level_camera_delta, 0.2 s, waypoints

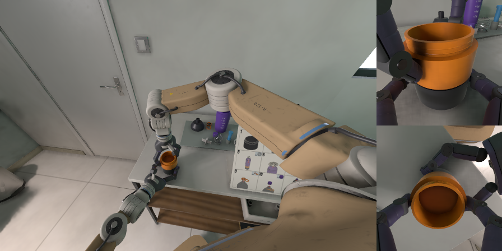R -94 503 363, 0 100 0, -82 0 -57, 74, tips 0 -47 146, 0 44 147. L -96 553 364, 41 24 88, 91 0 -42, 73, tips 0 47 146, 0 -42 147. Base. Head -33 39. Camera 577, 0 63 78, 100 0 0

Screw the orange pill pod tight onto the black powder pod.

R498500500500553501485t500530494i500461490 L500500500500500500485t500477497i500533493
